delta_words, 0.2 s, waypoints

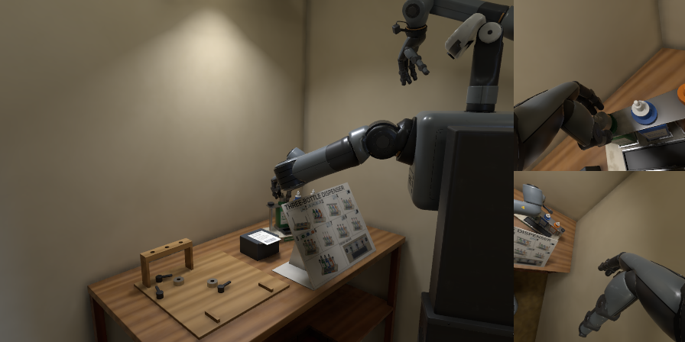R 539 -38 1251, 36 92 -18, -11 23 97, 96, tips 17 -13 122, 29 106 123, 6 107 125, -18 107 121. L 112 472 1524, -1 100 -1, 59 0 -80, 42, tips 19 -17 123, 26 -76 125, 6 -76 124, -13 -40 62. Base. Camera 653, 0 23 97, 100 1 0

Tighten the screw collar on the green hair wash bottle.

R right 0t500500500i500500500m500500500r500500500 L down 1 away 1 ccw 16 close 1t499500500i500500500m500500500r500500504 B500500501
